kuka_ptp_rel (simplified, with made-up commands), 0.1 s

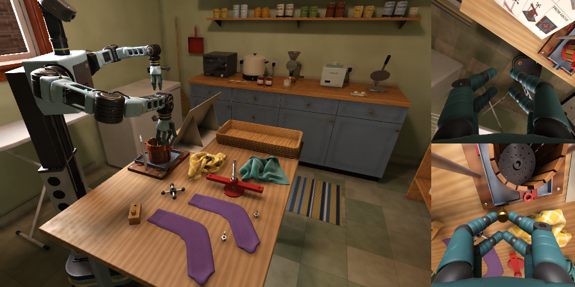R joints 77 36 -94 96 80 -80 17, 463 -119 172, -3 1 -100, 71 71 -1, 12, tips 18 -15 130, 19 14 131, -19 5 128, -19 -6 128. L joints 95 82 -87 114 -86 96 -60, 408 367 328, 0 0 -100, -4 -100 0, 20, tips 18 18 131, 19 -18 131, -19 -18 131, -19 18 131. Torso joints 860. Base. Camera 543 -1192 725, 13 87 -47, 99 -15 0

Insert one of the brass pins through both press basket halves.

R: PTP_REL {A1 -0.03, A2 -2.23, A3 0.38, A4 -2.17, A5 0.10, A6 -0.23, A7 0.81}
R: GRIP(0.1)
L: PTP_REL {A1 0.01, A2 0.01, A3 0.01, A4 0.05, A5 0.00, A6 0.01, A7 0.05}
L: GRIP(20.6)
